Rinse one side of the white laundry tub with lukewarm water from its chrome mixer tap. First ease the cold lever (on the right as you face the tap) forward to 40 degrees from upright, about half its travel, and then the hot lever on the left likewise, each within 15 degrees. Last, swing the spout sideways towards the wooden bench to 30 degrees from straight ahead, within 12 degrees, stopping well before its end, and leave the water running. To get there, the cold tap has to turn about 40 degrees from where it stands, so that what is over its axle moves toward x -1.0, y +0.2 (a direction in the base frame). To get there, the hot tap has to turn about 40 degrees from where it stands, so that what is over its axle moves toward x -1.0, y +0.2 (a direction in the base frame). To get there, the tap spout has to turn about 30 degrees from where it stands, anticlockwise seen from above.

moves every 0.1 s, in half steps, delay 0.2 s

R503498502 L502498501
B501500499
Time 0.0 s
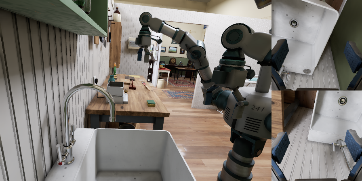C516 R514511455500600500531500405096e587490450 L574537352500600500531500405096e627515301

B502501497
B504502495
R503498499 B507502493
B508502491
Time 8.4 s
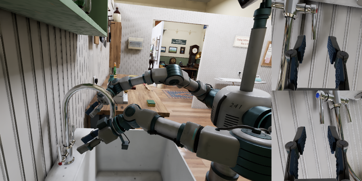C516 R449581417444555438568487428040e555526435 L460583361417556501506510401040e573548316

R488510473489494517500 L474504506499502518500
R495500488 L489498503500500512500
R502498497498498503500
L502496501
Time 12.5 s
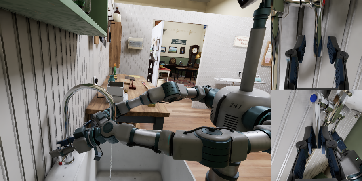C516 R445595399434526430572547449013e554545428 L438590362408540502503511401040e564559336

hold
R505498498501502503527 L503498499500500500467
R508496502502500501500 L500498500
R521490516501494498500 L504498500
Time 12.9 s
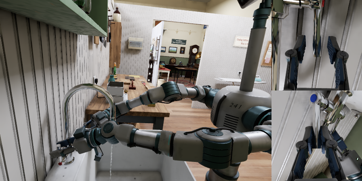C516 R445595399434526430572547449013e554545428 L438590362408540502503511401040e564559335

R533480532497488494500
R547468540493480487500e493472526 L514496499499500497500
R556458543493474484500e490462534 L521498500498502495500
R560446536491470483500 L529500502498500495500
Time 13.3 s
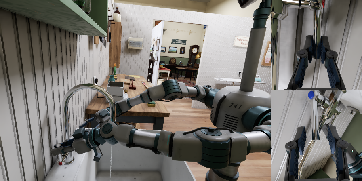C516 R448594401437527427575545452040e554542428 L437590362408540502503511401012e564559336

R563442526490470481500 L533502502499500493500
R559436517492470482500 L533504502500502491500
R558434507492468482500 L536506502500502491500
R557432497490468481500 L531508501499500493500
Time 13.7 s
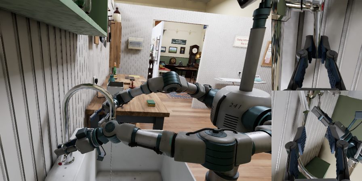C516 R462582409459528413590530468040e554533432 L441591362410544502503511401012e565558332

R555430487490468481515e493480528 L527506501499500493500
R553430475490468481500 L524506502501502494500
R551434466490468481500 L521504500501500494500
R546444455491468483500 L516500500500500496500
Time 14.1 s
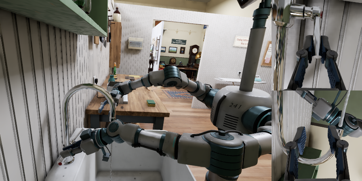C516 R473569407483526405598516487044e555526436 L445593362412547503503510401012e566557328

R539454451491470483500
R530470455492476486500
R520482463494482490500
R513488480497490494500
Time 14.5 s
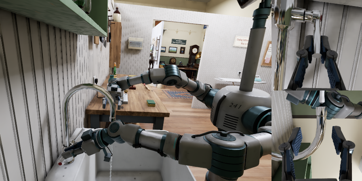C516 R481558398508520402600503508055e555525437 L446594363413549503503511401012e567557327

hold
hold
hold
R507500483 L513494501500500500528
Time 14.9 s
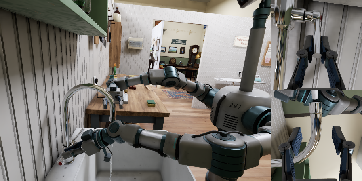C516 R482557394514518403599499515055e554527438 L446594363413549503502511401012e567557326

R508504465 L518490501
R512504458e497516494 L533480498498500499500
R511504460 L546474496497502496500
R508504470 L559470492496504495500
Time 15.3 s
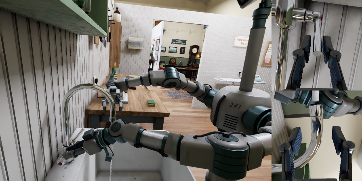C516 R483558389515517403599499515055e554528436 L448593363413549503502511401030e567557325

R504504480500502500461 L571462487494506494500
R505498487 L575460480493508492500
R506496494 L574462475493508492520
R504498505e493512505 L566468472491508491500e538466457
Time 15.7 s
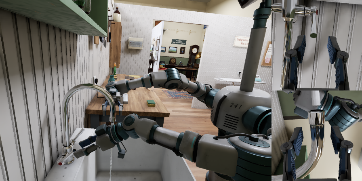C516 R484559383514517403599499514044e555529434 L462586360414551504499507400040e573551314

R500498516500504500500e493504508 L551474474491506491500e532470467
R497498535502508501500e497494510 L536482481494506494500e523482479
R491498554503512502500e498490512 L526488487496504495500
R484498566505516503490e497486517 L515494494
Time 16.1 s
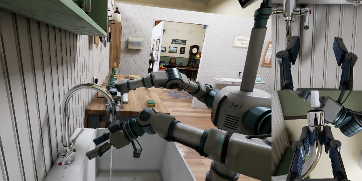C516 R484559383513518402599499513023e555528433 L474580354417556505495502400060e582543303

R476498571506518501500
R471498569504518500500
R469498560504516500500
R471498544504514500500
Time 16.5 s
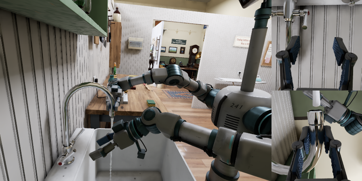C516 R481559397502522402600499502023e556524436 L477579352418557506493500400060e585542300

R478498527502512501500
R487498511
hold
R495498497 L500498500
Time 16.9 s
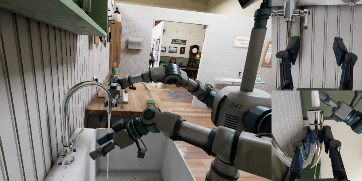C516 R477559406495524403600499495023e555524439 L477579352418557506493500400060e585542300

hold
hold
hold
L498498499
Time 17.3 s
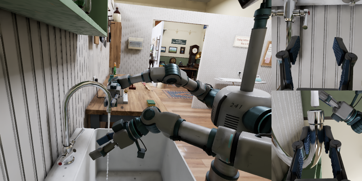C516 R476559406495524403600499495023e554524440 L477579352418557506493500400060e585542300

L494498499
hold
hold
hold
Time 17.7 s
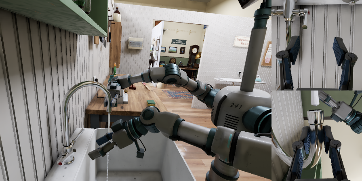C516 R476559406495524403600499495023e554524439 L476579352418557505493500400060e585542301

hold
R497498498502502501540
R496494507502502501540
R505488537500502500540
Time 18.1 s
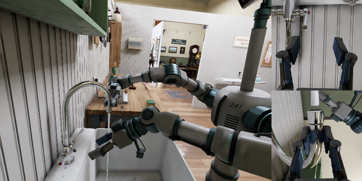C516 R476559406495524403600499494023e554524440 L476579352418557506493500400060e585542301

R516478571499502502528e496480532
R530472590
R540474593
R542480576
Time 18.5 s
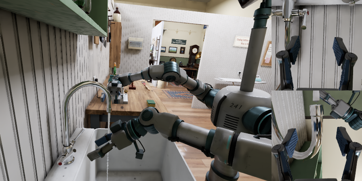C516 R477557416493524403600500493070e555521442 L476579352418557506493500400060e585542301

R538486551
R525492525
hold
R503498502
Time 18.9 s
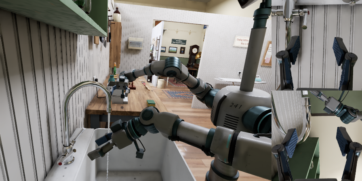C516 R485553430493524403600500492070e557514445 L476579352418557506493500400060e585542301

hold
hold
hold
hold
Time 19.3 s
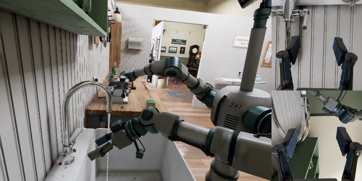C516 R486553430493524403600500493070e557514446 L476579352418558506493500400060e585542301

hold
hold
hold
hold
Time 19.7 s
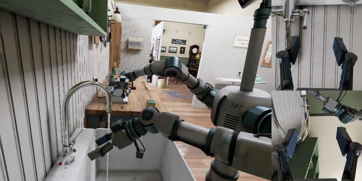C516 R486553430493524403600500493070e557514446 L476579352418557506493500400060e585542301

hold
hold
hold
hold
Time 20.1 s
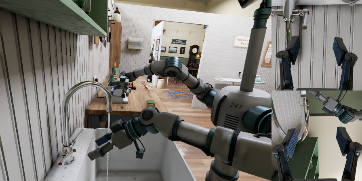C516 R486553430493524403600500493070e557514446 L476579352418557506493500400060e585542301

hold
hold
hold
hold
